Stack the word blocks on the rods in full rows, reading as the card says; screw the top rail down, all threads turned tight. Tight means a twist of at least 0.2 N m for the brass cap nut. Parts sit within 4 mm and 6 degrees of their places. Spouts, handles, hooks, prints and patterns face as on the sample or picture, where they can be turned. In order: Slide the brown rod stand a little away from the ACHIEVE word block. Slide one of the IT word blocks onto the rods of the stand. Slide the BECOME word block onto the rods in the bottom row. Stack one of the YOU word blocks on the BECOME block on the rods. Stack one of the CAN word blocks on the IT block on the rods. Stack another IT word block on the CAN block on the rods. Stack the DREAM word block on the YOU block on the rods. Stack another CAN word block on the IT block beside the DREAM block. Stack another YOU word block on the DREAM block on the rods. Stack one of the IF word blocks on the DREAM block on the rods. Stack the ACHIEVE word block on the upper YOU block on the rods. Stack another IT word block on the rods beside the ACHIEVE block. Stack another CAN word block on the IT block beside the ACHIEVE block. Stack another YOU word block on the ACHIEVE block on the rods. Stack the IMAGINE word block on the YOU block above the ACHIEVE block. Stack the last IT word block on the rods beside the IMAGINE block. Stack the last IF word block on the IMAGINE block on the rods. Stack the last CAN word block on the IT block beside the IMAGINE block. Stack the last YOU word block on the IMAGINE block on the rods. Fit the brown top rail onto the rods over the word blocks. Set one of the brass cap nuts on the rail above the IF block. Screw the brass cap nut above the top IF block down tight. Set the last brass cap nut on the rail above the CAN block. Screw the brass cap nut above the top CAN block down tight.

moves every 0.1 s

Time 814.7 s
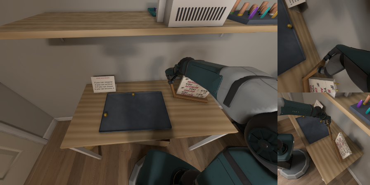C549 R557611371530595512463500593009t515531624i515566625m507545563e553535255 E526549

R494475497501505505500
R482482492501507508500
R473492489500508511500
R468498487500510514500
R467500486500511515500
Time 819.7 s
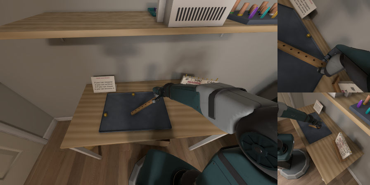C549 R535640357514599505468500595009t515531624i515566625m507545563e550535255 E526549

R503527527504488490500
R502528524504489491500
R500528521504491493500
R500528517504493494500
R500526512503495496500
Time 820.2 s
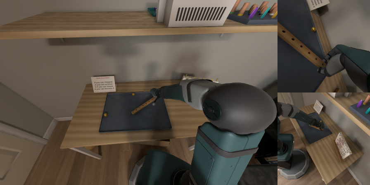C549 R536654368525596513453500588009t515531624i515566625m507545563e548542273 E526549

R500524508502496497500
R500521504
R501518502
R501513501
R501510500501500500500
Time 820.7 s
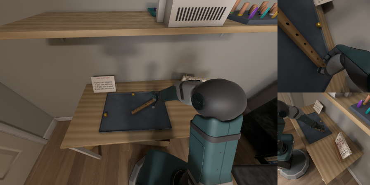C549 R536664370527595515450500587009t515531624i515566625m507545563e546546282 E526549

R500507500
R500506500
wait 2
R500500500t501505499i501494499
R500499500t500502500i500498500
Rt500499500i500501500
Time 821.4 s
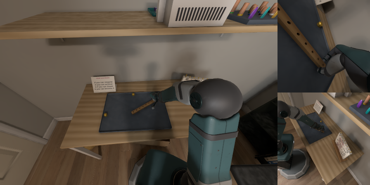C549 R536666370527595516450500587011t515530624i515566626m507545563e546547283 E526549

Rt500497500i500503500
Rt500495500i500505500
Rt500493500i500506500m500499505
Ri500503500m500499506
Rt500498500i500499500m500500506
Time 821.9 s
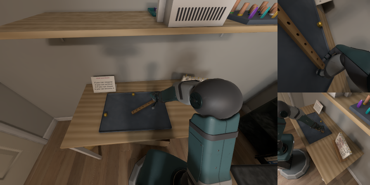C549 R536666370527595516450500587020t515523624i515572626m507544567e546547283 E526549

R500494500t500499500i500499500m500500506
R500485500t500499500m500500505
R495478497500500501500i500501500m500500502
R487477493499499502500m500500502
R476479486498498503500
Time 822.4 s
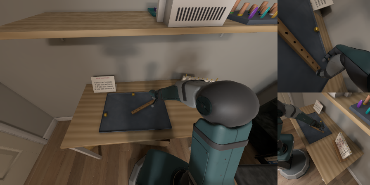C549 R532657368525595516450499586021t515522624i515572626m507544573e546544277 E526549

R466482480497498504500
R463485478497498505500m500500501
R465489479497498505500
R471498482497498504500
R478510485
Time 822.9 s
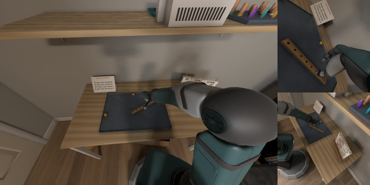C549 R516653358518598512447500585021t515522624i515572626m507544574e543540269 E526549

R485515491498499502500
R492513496
R497508498
hold
hold
R500500500
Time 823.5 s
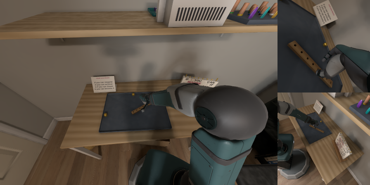C549 R513657356517598511446500584021t515522624i515572626m507544574e541541271 E526549

R500505500
R501510499
R501513498
R501513499
R500512500
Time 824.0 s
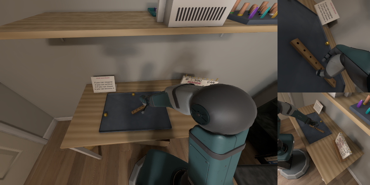C549 R513662356517598511446500584021t515522624i515572626m507544574e540543274 E526549

R500512500
R500509500
R500505500
R500502500
hold
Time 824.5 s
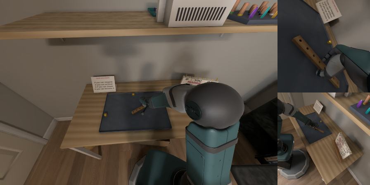C549 R513666356517598511446500584021t515522624i515572626m507544574e539544277 E526549

hold
Rt501505500i500494500
hold
Rt500505500i500494500
Rt500504500i500494500
Rt500504500i500494500
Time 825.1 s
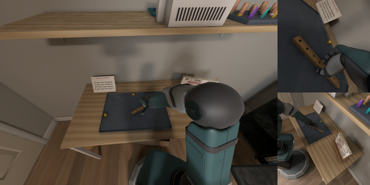C549 R513666356517598511446500584012t515528625i515565626m507544574e539544277 E526549

Rt500504500i500496500
Rt500507498i501492497m500500499
Rt501515496i502485495m500500497
Rt502521493i504479492
Rm500500497
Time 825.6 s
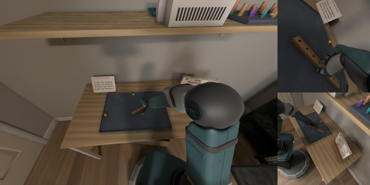C549 R513666356517598511446500584009t515529624i516563625m507544571e539544277 E526549

Rt502522493i503479493m500500497
Rt502521493i502479492m500500497
Rm500500497
hold
Rm500500497
R501496500
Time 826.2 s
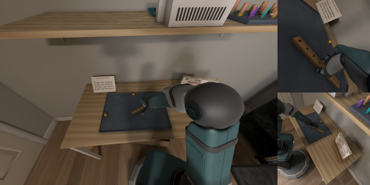C549 R513666356517598511446500584009t515529624i515562625m507544567e539544277 E526549

R501489501m500500497
R507480503500502500500
R515473507500504500500
R524466511500507501500m500501498
R530461513500508501500
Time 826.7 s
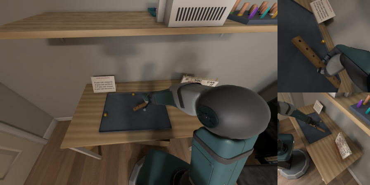C549 R519655359517598510451500587009t515529624i515562625m507544564e543541270 E526549

R534458514500509500500
R535457514499509500500
R536457514499509500500
R536457514500508500500
R537457513500508500500
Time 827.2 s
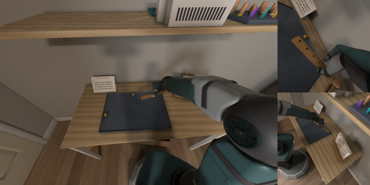C549 R536633366517598507465500594009t515530624i515562625m507545562e549537260 E526549

R538458513500509500500
R538458513500509500500
R538458512500509500500
R536459511500508500500
R534462510500507500500
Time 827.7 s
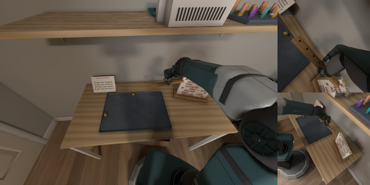C549 R554611372517599504480500598009t515530624i515562625m507545562e553536257 E526549

R530470509500506500500
R527480507500506500500
R531489508500506500500
R540495510500508500500
R550498513500510500500
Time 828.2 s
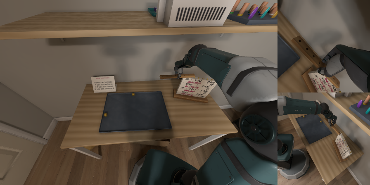C549 R570601376517599501492500600009t515530624i515562625m507545562e555537260 E526549

R555498513500511501500
R557498512501511501500
R558498510501511500500
R558499509501511500500
R557499508500510500500
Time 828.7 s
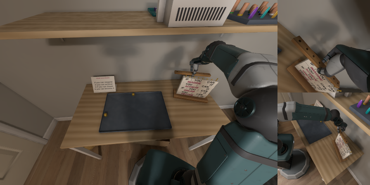C549 R598600382515599499512500599009t515530624i515562625m507545562e563541270 E526549

R552499507500509500500
R544499504500508500500
R533501502501506500500
R521506501
R510507501
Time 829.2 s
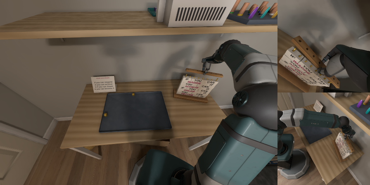C549 R618601384514599497524500597009t515530624i515562625m507545562e570545277 E526549

R504506500500500500500
hold
hold
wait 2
R500501500
R500503499501499499500
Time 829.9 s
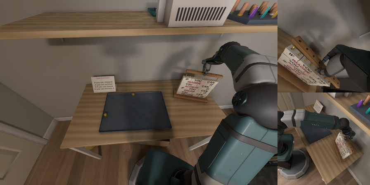C549 R619603384514599497524500597009t515530624i515562625m507545562e571546277 E526549

R500505499
R499506500501499498500
R500506501501499499500
R500505500
R500505499
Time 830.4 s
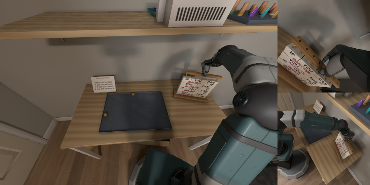C549 R619605384516599499523498597009t515530624i515562625m507545562e570545276 E526549

R500505500
R500505500
R500505500
R500505500
R500505500
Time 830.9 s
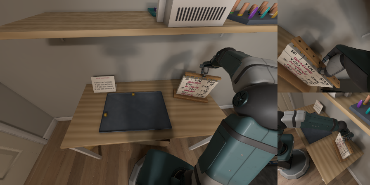C549 R619608384516599499523498597009t515530624i515562625m507545562e571545277 E526549

R500505500
R500505500
R500505500
R500506500
R500500500
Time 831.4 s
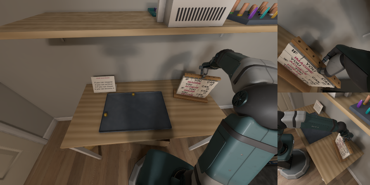C549 R619610385517599499523497597009t515530624i515562625m507545562e571545277 E526549

hold
hold
hold
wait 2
R500503500
R500507500
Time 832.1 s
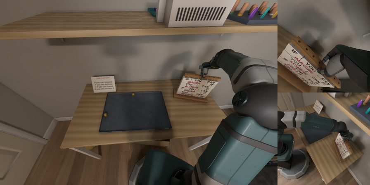C549 R619610385517599499523497597009t515530624i515562625m507545562e571545277 E526549

R500509500
R500512501
R500513501
hold
R499508500
hold
R500508500499499500500
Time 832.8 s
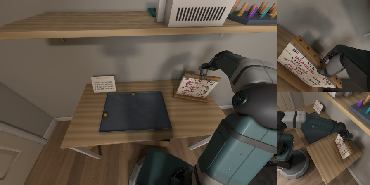C549 R619612385517599499523497597009t514530624i515562625m507545562e571546277 E526549

hold
hold
R500504500500500500500t503516495i503485495
R500500500t501505499i501495499
R500500500t500499500i500501500
Rt499497500i499503500
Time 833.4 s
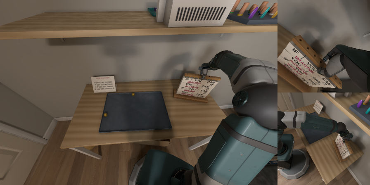C549 R619611385517599499522497597011t515529624i516563626m507545562e571545277 E526549

Rt500495500i500505500
Rt500493500i500508500m500499505
Rt501495500i500506500m500499506
Rt501498500i500503500m499500506
Rt501502500i500498500m499500506
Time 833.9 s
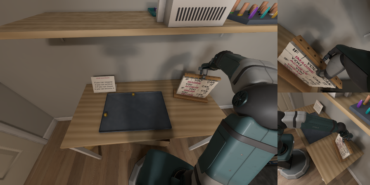C549 R619612385517599499522497597021t515522624i515572626m507544568e571545277 E526549

R500498500m500500505
R500495500t500502500m500500502
Rm500500502
Rm500500502
hold
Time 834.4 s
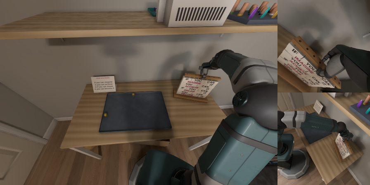C549 R619610385517599499522497597018t515524624i515569626m506544573e570545277 E526549

hold
Rt500505500i500494500
hold
Rt500505500i500494500
Rt500504500i500494500
Rt500504499i500494498
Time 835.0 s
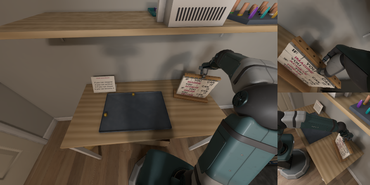C549 R619610385517599499522497597011t515528625i515564626m506544574e570545277 E526549

Rt501510497i502489496m500500497
Rt501516495i503484494
Ri502486495m500500497
Ri502485495m500500497
Rm500500497
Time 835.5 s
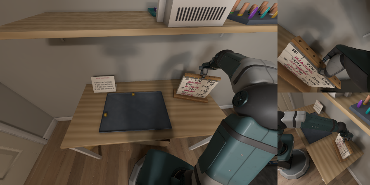C549 R619610385517599499522497597010t515529624i515562625m507544570e570545277 E526549

Rm500500497
hold
Rm500500497
R500499500
hold
R499499500m500500497
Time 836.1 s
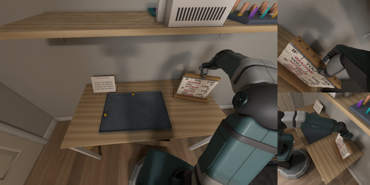C549 R619610385517599499522497597010t515529624i515562625m507544566e570545277 E526549

R499499500
hold
hold
R500503500
R500506500
R500508500
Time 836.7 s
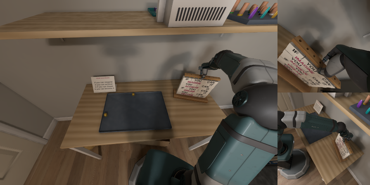C549 R619611385517599499522497597010t515529624i515562625m507544563e570545277 E526549

R500508500
R500507500
R500505500
hold
hold
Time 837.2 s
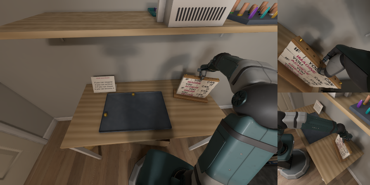C549 R619614385517599499522497597010t515529624i515562625m507544563e571546277 E526549

hold
R500500500t500508498i501492498
R500499500t500499500i500499500
Rt500498500i500502500
Rt500496500i500504500
Rt500494500i500507500m500500502
Ri500507500m500497504
Rt500498500i500504500m500498507
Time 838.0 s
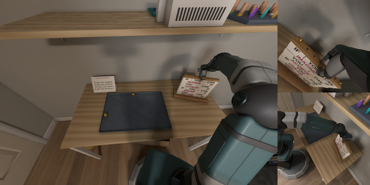C549 R619614385517599499522497597019t515523624i515570625m507543565e571546277 E526549

Rt500499500i500502500m500499507
R500493500t500499500i500502500m499501506
R500484500m499502504
R497475500m500501502
R494472501500499500500
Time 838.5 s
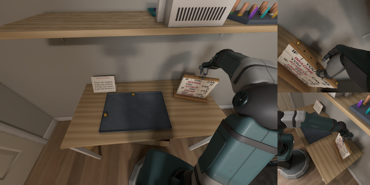C549 R619610385517599499522497597022t515521624i515573625m506543573e570545276 E526549

R484477503500498500500m500500501
R473487505500496501500
R462495506500495502500
R453501507500494502500
R448503507500493502500
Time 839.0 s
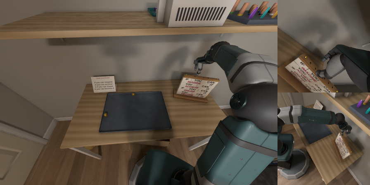C549 R603602387515599501515497599022t515521624i515573625m506543574e565543274 E526549

R447503507500493502500
R451504506500494502500
R457506505500495502500
R458511504500495502500
R455519504499494502500
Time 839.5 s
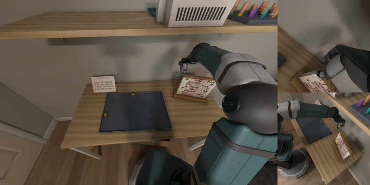C549 R579605390512599502504497600022t515521624i515573625m506543574e559542274 E526549

R452524504499494502500
R451526503500493502500
R451525502500493502500
R450526501500493502500
R450527501499494502500
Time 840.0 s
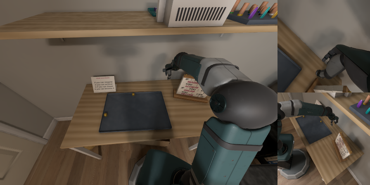C549 R555618392509600503492498600022t515521624i515573625m506543574e553543277 E526549

R450526500499494502500
R450525500500494502500
R449526499500493502500
R450526498499493502500
R450526498499494502500
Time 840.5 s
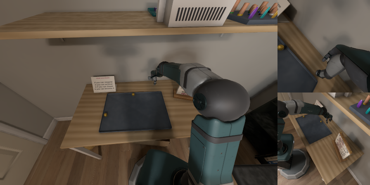C549 R532631392506600502481499598022t515521624i515573625m506543574e546546282 E526549

R450525497499494502500
R450526496499494502500
R451526496500494502500
R451526495500494502500
R454524494499494502500
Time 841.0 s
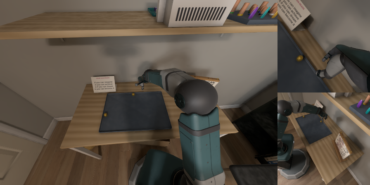C549 R504646390502600501470499595022t515521624i515573625m506543574e537552288 E526549

R457522494499495501500
R466520495499496501500
R476519496500497501500
R486516498
R493512499
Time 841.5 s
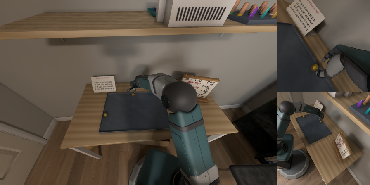C549 R490655388501600500463500593022t515521624i515573625m506543574e531558293 E526549

R498506499
R500502499500500500500
R500500500
hold
R500500500
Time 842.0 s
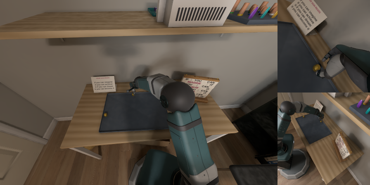C549 R489658388500600500463500593022t515521624i515573625m506543574e530558293 E526549

R501504499
R501509499
R501513499
R501513499
R501510500
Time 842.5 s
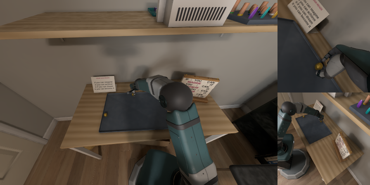C549 R489662388500600500463500593022t515521624i515573625m506543574e530560295 E526549

R501507500
R500504500
hold
hold
Rt500502500i500498500
Rt500505500i500495500
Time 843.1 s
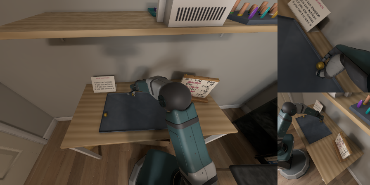C549 R489664388500600500463500593022t515521624i515572625m506543574e529561295 E526549

hold
Rt500504500i500495500
Rt500504500i500495500
Rt500504500i500495500
Rt500504500i500495500
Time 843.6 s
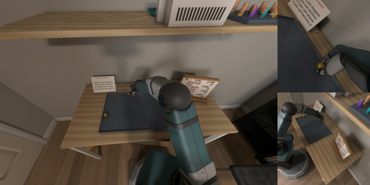C549 R489664388500600500463500593013t515527624i515566626m506543574e529561295 E526549

Rt500501500i500498500
Rt501505499i501494498m500500498
Rt501506498i501493498m500500497
Rt501508498i501492498m500500497
Rt500508498m500500497
Rm500500497
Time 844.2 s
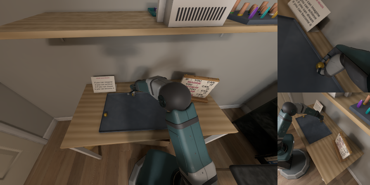C549 R489664388500600500463500593011t515528624i516564625m506543571e529561295 E526549

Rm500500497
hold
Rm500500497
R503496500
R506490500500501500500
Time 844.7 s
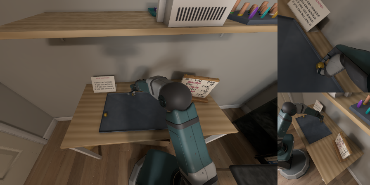C549 R490663388500600500463500593011t515528624i516564626m506543566e530560295 E526549

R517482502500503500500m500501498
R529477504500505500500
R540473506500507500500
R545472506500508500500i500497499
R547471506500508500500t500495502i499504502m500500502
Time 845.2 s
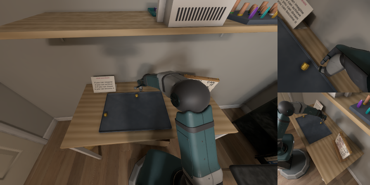C549 R504652390500600500472500596000t515536623i516557624m506544565e537554290 E526549

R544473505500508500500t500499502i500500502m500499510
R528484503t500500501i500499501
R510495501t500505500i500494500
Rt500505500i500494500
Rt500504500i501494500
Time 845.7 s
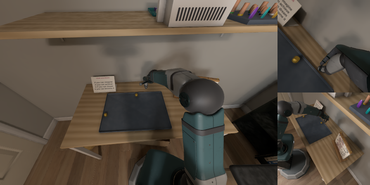C549 R516645391500600500479500598000t515536624i516556626m506543574e542551287 E526549

R500500500t500496500i500500499
R493503498500499500500t500483500i499521500
R486506496500497500500i499521500
R476510493500496500500i499519499
R468514491500494500500i500506499
